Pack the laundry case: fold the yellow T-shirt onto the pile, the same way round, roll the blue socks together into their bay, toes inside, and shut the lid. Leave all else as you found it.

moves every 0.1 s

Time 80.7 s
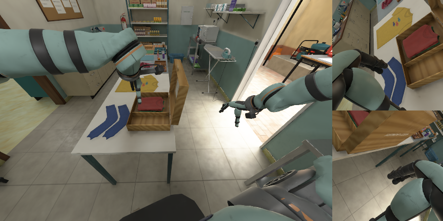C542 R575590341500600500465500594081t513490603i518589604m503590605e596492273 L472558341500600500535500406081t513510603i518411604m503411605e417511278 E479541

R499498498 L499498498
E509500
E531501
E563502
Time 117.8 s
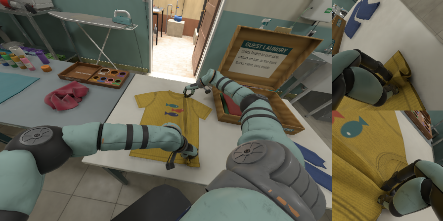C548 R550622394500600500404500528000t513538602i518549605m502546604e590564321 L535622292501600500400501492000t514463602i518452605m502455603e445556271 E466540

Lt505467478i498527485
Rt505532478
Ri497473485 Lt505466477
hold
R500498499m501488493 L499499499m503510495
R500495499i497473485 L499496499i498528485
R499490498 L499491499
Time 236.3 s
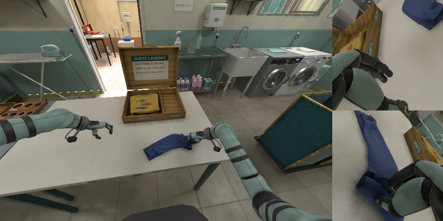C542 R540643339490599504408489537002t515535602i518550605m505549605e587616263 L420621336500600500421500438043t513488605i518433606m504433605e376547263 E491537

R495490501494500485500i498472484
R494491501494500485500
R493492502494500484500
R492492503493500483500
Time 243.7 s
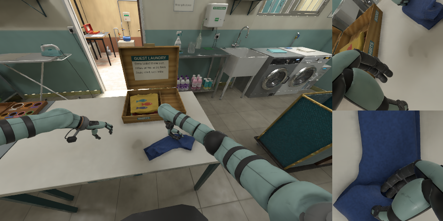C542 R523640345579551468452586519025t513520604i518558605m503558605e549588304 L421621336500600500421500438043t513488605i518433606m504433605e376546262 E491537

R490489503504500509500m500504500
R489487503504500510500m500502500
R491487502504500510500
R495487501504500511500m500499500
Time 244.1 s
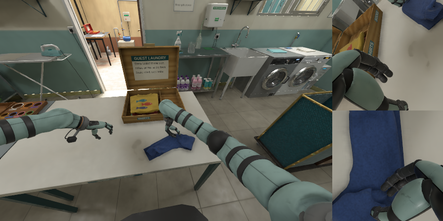C542 R518635347571565472440576524028t513519604i518559605m503561605e552588304 L421621336500600500421500438043t513488605i518433606m504433605e376546262 E491537

R498488500504500511500t500497500i500503500m500502500
R502488499505500513500t500491500i500509500m500508500
R504487498506499516500t500489500i500511500m500510500
R506488497506499517500i500508500
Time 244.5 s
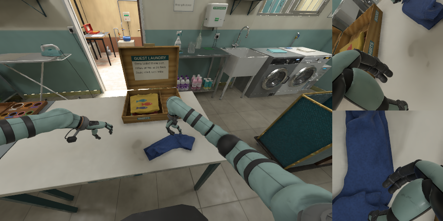C542 R517631347557579478427562529041t512513604i518567605m503567605e562592302 L421621336500600500421500438043t513488605i518433606m504433605e376546262 E491537

R508489497506499518500e524515486
R510489496506499518500e523516484
R512489495506499517500e524515483
R514489494506499517500e524515480
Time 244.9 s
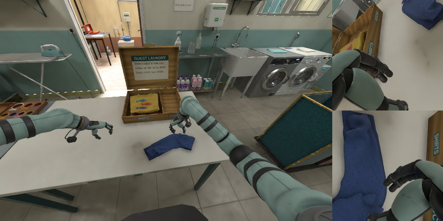C542 R521627346531594489411533533050t512508604i518570605m503570605e574598295 L421621336500600500421500438043t513488605i518433606m504433605e376546262 E491537

R515490493506499516500
R511494495503500510500
R504498498
hold
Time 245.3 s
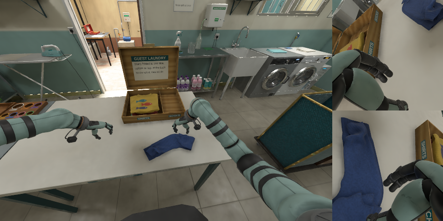C542 R524625345519598493408520533050t512508604i518570605m503570605e580602289 L420621336500600500421500438043t513488605i518433606m504433605e376546263 E491537

hold
hold
hold
R508501496502500503500t500507500i500495500m500495500
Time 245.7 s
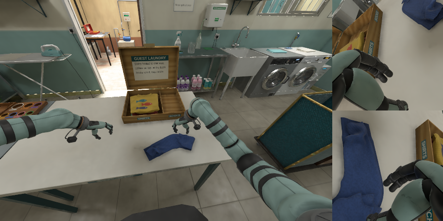C542 R524625345519598493408520533050t512508604i518570605m503570605e580602289 L421621336500600500421500438043t513488605i518433606m504433605e376546262 E491537

R515505494503500506500
R520509491504501510500i500495500m500495500
R524512490504501512500t500504500m500499500
R525513490505501514500t501517497i500489498m500495499
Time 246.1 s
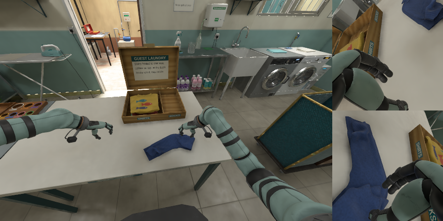C542 R532630342503600499406503535037t513515604i518565605m503565605e586609278 L420621336500600500421500438043t513488605i518433606m504433605e376546262 E491537

R524514490506502515500t500504500i500496500m500498500e506520462
R521514491506502515500t501515497i500489498m500493499e501518464
R517513493505501515500t500492501i500505501m500501501e498515469
R512513495505502513500
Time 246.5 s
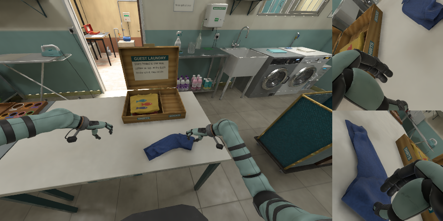C542 R540636339479597508410478537024t513523603i518559605m503561605e588616262 L420621336500600500421500438043t513488605i518433606m504433605e376546263 E491537

R507514496505502511500i500507501
R503512498503501507500
R500511499
R498509499
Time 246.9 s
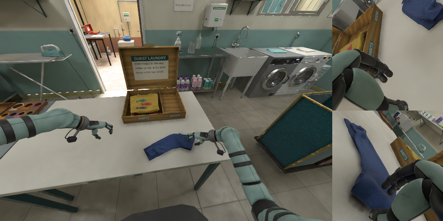C542 R541641338471595512413469537035t513516604i518563605m503564606e585619256 L420621336500600500421500438043t513488605i518433606m504433605e376546263 E491537

R498508500
R499506500
R499504500t500502500i500497500m500497500
R499502500t500509499i500494499m500496499
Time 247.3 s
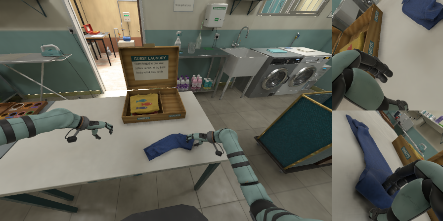C542 R540645339471595512412469537033t513517604i518562605m503562606e584620256 L420621336500600500421500438043t513488605i518433606m504433605e376546263 E491537

Rt501522495i499486497m500492498
Rt503532488i499479493m501489496
Rt500494501i500503501m500501500
R500499499t499488504i501507503m500501502
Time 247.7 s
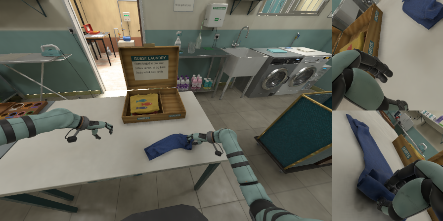C542 R540645339471595511412469537012t513531602i517554604m504556604e583620256 L420621336500600499421500438043t513488605i518433606m504433605e376546263 E491537

Rt500495502i500501501m500501501
R500499499t501511497i500491498m500496499
Rt502516495i500488496m500494498
Rt501508498i500494498m500497499
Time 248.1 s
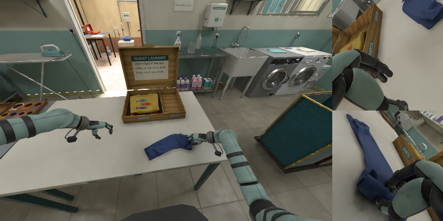C542 R540645339471595512412469537006t514534601i518551604m503554603e583620256 L420621336500600500421500438043t513488605i518433606m504433605e376546263 E491537

Rt501506499i500495499m500497500
R500499499t502517492i499487495m500494498
Rt504528483i499478490m500489496
R500500499t505529482i499477489m501488495
hold
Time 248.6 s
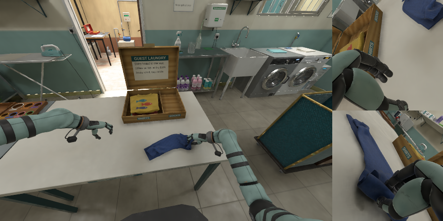C542 R540645339471595512412469537003t513536601i517551604m503551603e583620256 L420621336500600500421500438043t513488605i518433606m504433605e376546263 E491537

R500500500t505529481i499476488m501489495
Rt505530481i499475488m500488495
hold
R500500499500500499500i498475487m500487495
R498496500497499494500t505531480i498474486
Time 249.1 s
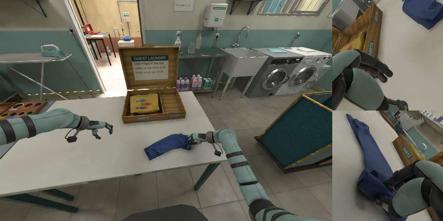C542 R539646339472595512412469537003t514535602i518551605m504551604e583620256 L420621336500600500421500438043t513488605i518433606m504433605e376546263 E491537

R497492500495499488500
R496490501494499485500m499487494
R495490501494499484500t504532479i498474486
R495491501494499484500m499487494e500489524
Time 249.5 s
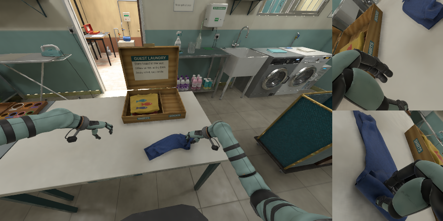C542 R538642339493600503408492537002t514535602i518550604m503550604e586616264 L420621336500600500421500438043t513488605i518433606m504433605e376546263 E491537

R494491502494499485500t505533479e497489525
R493491502494499485500m501487494
R492492502494499485500t505534478i498474486
R491493503494500485500
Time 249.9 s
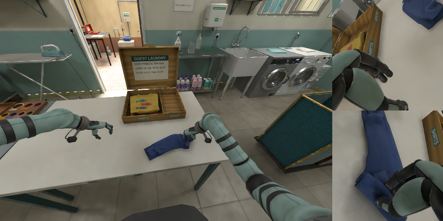C542 R536640340513599495408514536002t513534603i518549604m502549604e585611276 L420621336500600500421500438043t513488605i518433606m504433605e376546263 E491537

R490494503494500485500t505535477
R489495503494499485500i498474486
R489496503494499485500
R489497504495499486500m502488494
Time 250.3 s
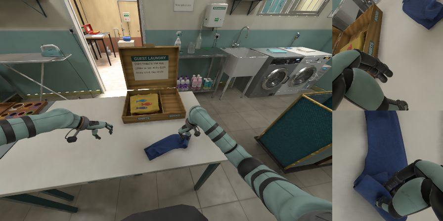C542 R532638342539591484415542533002t513533603i518548604m502548604e579604287 L420621336500600500421500438043t513488605i518433606m504433605e376546262 E491537

R490499503496499487500t506537476m502488494
R490500503496499487500
R490501503495499488500m502488494
R490501503496498488500i498475486
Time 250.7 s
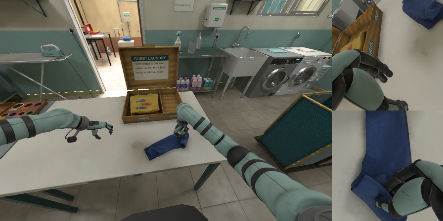C542 R528638343556580479425560527002t514532603i518547604m502547604e570599296 L420621336500600500421500438043t513488605i518433606m504433605e376546262 E491537

R490502503496498488500
R490504503496499488500
R491504502497499488500t505538475i498475486
R495501501498499493500m500488494
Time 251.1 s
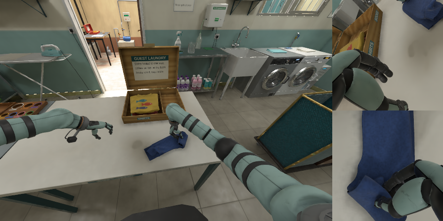C542 R524640345571566475438575521002t514532604i518547604m504547604e559594301 L421621336500600500421500438043t513488605i518433606m504433605e376546262 E491537

hold
Rm501488494
Rt506539475
hold
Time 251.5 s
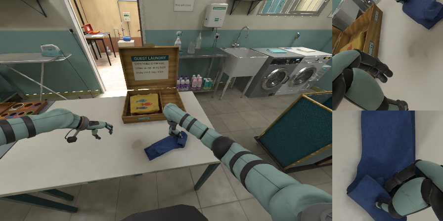C542 R523640345572565475439576521002t513532604i517547604m501546603e557594301 L421621336500600500421500438043t513488605i518433606m504433605e376546262 E491537

Ri498475485
Rt505536478i499477487m502490495
Rt502522490i499487494m502496498
R501497498501500503500t500502499i500501500m501504501
R502496498503500508500t499492501i501508501m501508502e510508494
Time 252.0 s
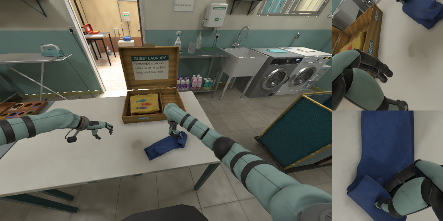C542 R523640345571566476437575521003t513532604i517547605m502548604e558594301 L421621336500600500421500438043t513488605i518433606m504433605e376546262 E491537

R504496498504500512500t499494500i501506500m501506501
R505497498505500514500t499488500i500510500m502509500
R505497498505500515500t500495500i500504500m501503500
R505497498505500515500t500493500i500506500m500506500
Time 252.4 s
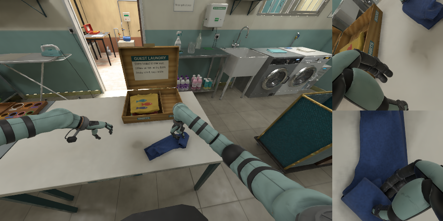C542 R524639345556581481423559526022t512522604i518557605m504556605e567599296 L421621336500600500421500438043t513488605i518433606m504433605e376546262 E491537

R505498498505500515500t500497500
R504499498504500515500t500494500i500506500m500506500
R504499498504500515500t500496500i500504500
R504499498505500515500t500494500i500505500m500506500
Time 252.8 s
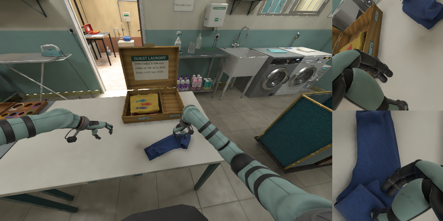C542 R525639345533594488411535530033t512517604i518563605m504562605e575604289 L421621336500600500421500438043t513488605i518433606m504433605e376546262 E491537

R504500497505500515500i500504500
R505500497505500515500t500494500i500506500m500506500
R505501498505500515500i500504500m500503500
R504502498505500515500t501494500i500505500m500505500
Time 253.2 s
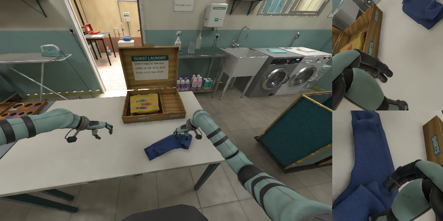C542 R526640344510599496406511532044t512511604i518568605m503568605e580609281 L420621336500600500421500438043t513488605i518433606m504433605e376546262 E491537

R503502498505500515500
R504502498505500516500t500495500i500505500m500505500e500513479
R504503498506500517500
R504503498506501517500
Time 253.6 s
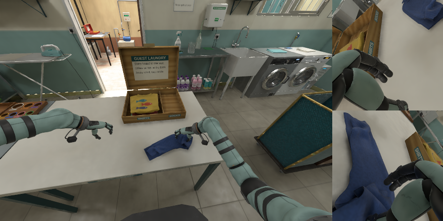C542 R526642344485599505406484531054t512506604i518573605m503573605e581615271 L420621336500600500421500438043t513488605i518433606m504433605e376546262 E491537

R504503498505501516500
R504503498505500514500t501498500
R503502498504500510500
R501503499
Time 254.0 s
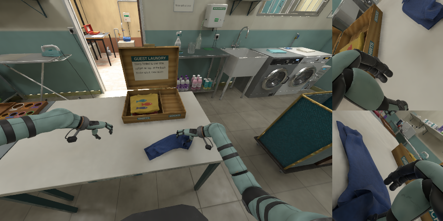C542 R527642344468594511411466530054t512507604i518573605m503573605e580618266 L420621337500600500421500438043t513488605i518433606m504433605e376547263 E491537

hold
Rt501496500
hold
hold
R501497498t500502501i500496500m500497500 L507500498501500499500t500497500i500503500m500503500
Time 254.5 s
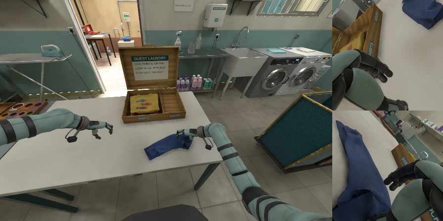C542 R527642345468594511411466530054t513507604i518573605m503573605e580618266 L420621337500600500421500438043t513488605i518433606m504433605e376547263 E491537

R504491497t500505500m500499500 L513501497502500498500t500495500i500505500m500505500
R505490497t501519498i499488499m500494499 L519501495503499497500i500505500
R507491496t500504500i500496500m500496500 L524502493503499497500t500495500i500506500m500505500
R509494495500501500500t500501500i500496500m500495500 L527503492503499496500t500496500i500506500m500505500e503499505
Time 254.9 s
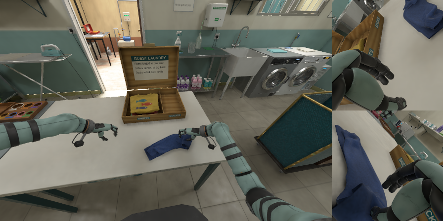C542 R530638343468594511411466531037t513517604i518565605m503568605e583617264 L430623334505600504422506437032t513483605i518439606m504439605e376547263 E491537

R511498494499502499500t500501500i500498500m500499500 L529504492504499496500t500495500i500506500m500505500e505498508
R513500494499503499500t501510499i500493500m500498500 L529504493504499496500t500495500i500506500m500505500e506498509
R514500494500503499500t500499500i500500501m500498500 L530504493504499495500t500495500i500506500m500505500e509495513
R512500495500502499500 L529505493504499496500t500495500i500506500m500505500e511492515
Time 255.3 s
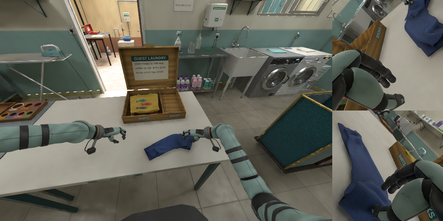C542 R535639341470595512412468535032t513520604i518562605m504566605e586618261 L443625332511599510424515437020t513478605i518446606m504445605e379545267 E491537

R509501495499502499500t499493501i500503500 L528505492503500496500t500495500i500506500m500505500e507506510
R506502496499502499500 L529504491503500495500t499495500i500507500m500505500
R504503497 L529505491504499495500t499495500i500507500m500505500
R503504498 L528504492505498496500t500494500i500507500m500505500
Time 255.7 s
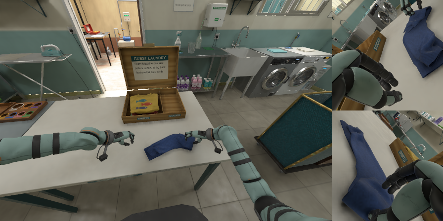C542 R538640339471595511413469537038t512514605i518564605m504565605e587618258 L456628329518597515426523437007t512472605i518454606m504451605e379555268 E491537

R502507498 L528505492505499496500t500494500i500506499m500505500
R502509499 L529505493505499495500t500494500i500504499m500505500
R501509499t500503500i500499500m500499500 L529504493505499495500t500494500m500505500
R501506499t500504499m500500501 L529504493504499495500t501491497i499506498m500503499
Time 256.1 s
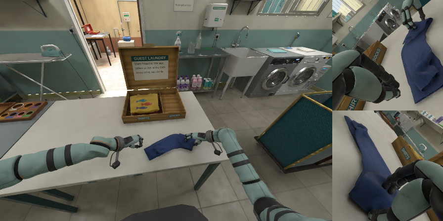C542 R538644339471595511413469537036t512515605i518564605m504565605e587618257 L469630326524595521429532438000t512466605i518457606m504457606e382574264 E491537

R500502499t501518496i500489498m500495499 L529505493504499495500t503477489i498515493m500507496
Rt503532488i499479494m500489497e495502500 L529505492504499496500t504472485i498519491m500509495
R499500500t505539481i499473490m500485495 L529505492504499496500t503478489i498516492m500507496
Rt504530484i499479491m500486496 L529505492505499495500t503489495i499509496m500503499
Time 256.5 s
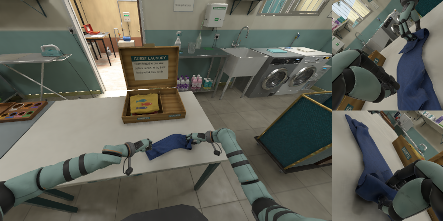C542 R538645339471595511412469537005t513536599i517551602m504556603e585619257 L480633323529592526431539439000t511460603i518460605m503459604e389589262 E491537

R500499499t504523487i500481492m500490497 L529505492505499495500t502498499i500502499m501500500
R500500499t505524487i502479492m500491498 L528505493504499496500t501501500i500499501m500499501
Rt506525486i503478491m501491497 L525504493504499496500t501501500
R499499500t505526484i501476489m501489496 L521503494503499497500t501499499
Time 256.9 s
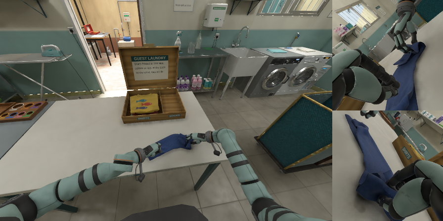C542 R538646339471595511413469537003t513537600i516552604m503553603e585619257 L493635321535588532435547440000t511463603i519458605m503457605e398603257 E491537

Rt505527483i500475488m501488495 L515501495502499498500
R499500499i499474488 L508500497t501498499
Rt505528482m500488495 L503500498501500499500
Ri499474487 L500499499
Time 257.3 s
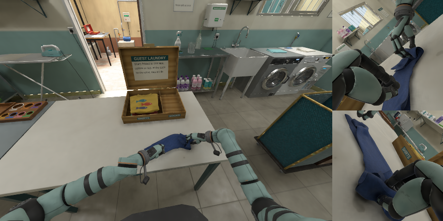C542 R538646340471595511413469537002t514537601i518552605m503552604e585619258 L497636320536587534437550441000t511464603i518459605m503458605e402607255 E491537

Ri498473487m500487495 Lm501501499
Rt504529481
hold
Rt505530481i498473486m501487494 Li501500500
Lt500498499m500501500
Rt505531480
Ri498472486m502487494
hold
Ri498472485
Rt505532479i498471484m501486493
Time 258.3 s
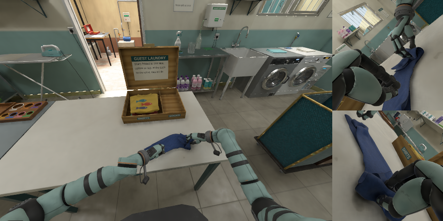C542 R538645340471595511413468537002t514537602i518552606m503551605e585619258 L497636320536587534437550441000t511464603i519459605m504458605e402607256 E491537

R499498500499500497500i498471485
R497494500497499490500
R496491500495498485500
R495490501494498485500i498471484
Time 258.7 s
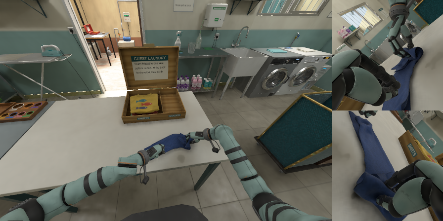C542 R537644340483598507409482537002t514536602i518551606m501550604e587617262 L497636320536587534437550441000t511464603i519459605m504458605e402607255 E491537

R494491502494499485500t505533478 Li499500500
R494491502494499484500i498471484
R493491501494498484500
R492492502494498485500
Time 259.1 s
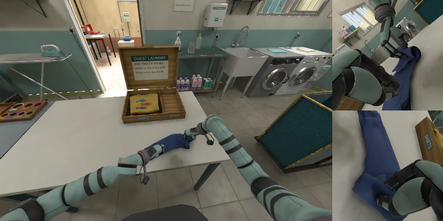C542 R536641340507600497407507535002t514536602i518551606m501549604e588611273 L497636320536587534437550441000t511464603i519459605m504458605e402607255 E491537

R490493503494498485500e488487528 Lt501498500
R489493503495498484500m503487494
R488493503495498484500
R488495503494497485500i498471484
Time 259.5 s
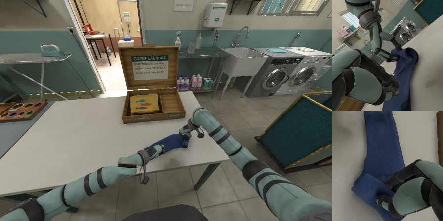C542 R532638342531595489411533531002t515535603i518551606m505549605e583605285 L497636320536587534437550441000t511464603i519458605m504458605e402607255 E491537

R488497503495497485500t504534477
R488498503496498486500
R489499503497498487500
R489500502497498487500
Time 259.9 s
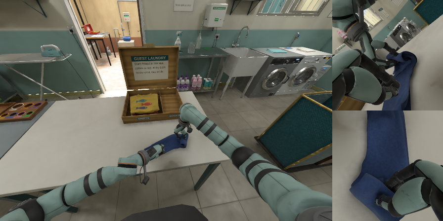C542 R528638343549586485418551525002t516535603i518551606m506549605e574599295 L497636320536587534437550441000t511464604i519458605m504458605e402607255 E491537

R489501502497498487500
R489502502497497488500
R489503502497497488500
R488504502496498487500
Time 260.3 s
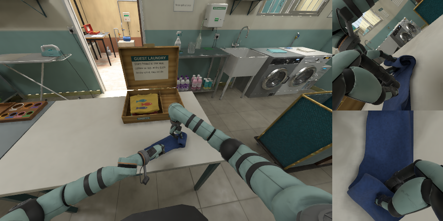C542 R524639345565574483429568519002t516535603i518550606m506548604e563594301 L497636320536587534437550441000t511464604i519458605m504458605e402607255 E491537

R491504501497499490500t503535476
R496501500499499495500
hold
hold
